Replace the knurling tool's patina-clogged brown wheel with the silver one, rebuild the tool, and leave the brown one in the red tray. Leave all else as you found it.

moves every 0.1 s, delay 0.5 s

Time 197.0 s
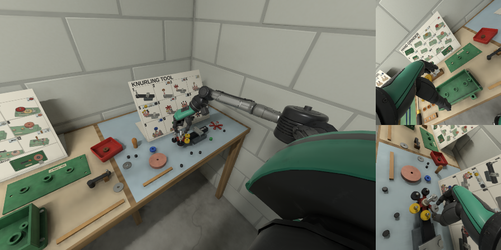C537 R497610383500600500400500498013t514527624i515566626m507544567r490542559l479540554e577553326 L387565267500600499561499421096t515512623i521394624m504394625r487393622l472396602e392561176 E462534

Rm499500502l500500502
Rr500500502
Rm500500502r500500502
Rl500499501
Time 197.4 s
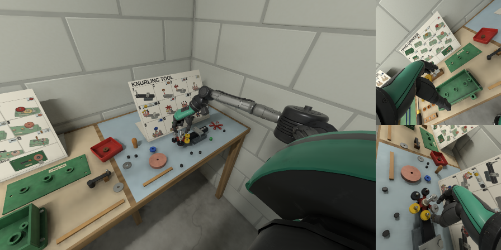C537 R497610383500600500400500498019t515523624i515571626m507544569r490542561l479540556e577553326 L387565267500600499561499421096t515512623i521394624m504394625r487393622l472396602e392561176 E462534

R500498500t500497500i500502500r500499501
R503487502t500494500i500506500m500500501r500499501l501499501
R506476504500502500500
R511477508500508500500r500499501
R515487510500515500500
R520495514500519500500
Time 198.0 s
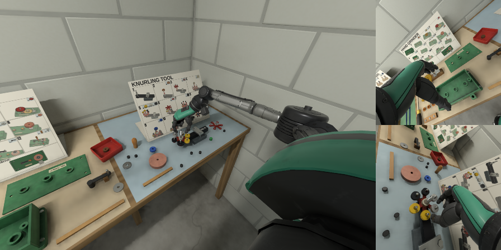C537 R497610383500600500400500498019t515523624i515571626m506544573r490542564l478539559e577553325 L387565267500600499561499421096t515512623i521394624m504394625r487393622l472396602e392561176 E462534

R522499516500520500500
R523500517500519500500
R523500517500519500500
R523499517500519499500
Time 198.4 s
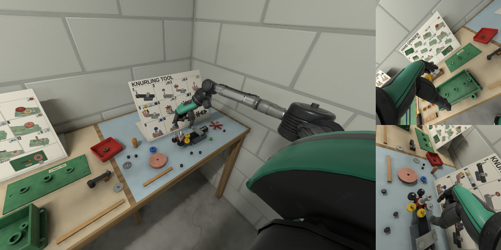C537 R501602386500600500400500509028t515517624i515577626m506544574r490540566l479539560e580550325 L387565267500600499561499421096t515512623i521394624m504394625r487393622l472396602e392561176 E462534

R524500516500520499500
R523500516500520500500
R524500517501519500500
R523500517501519500500
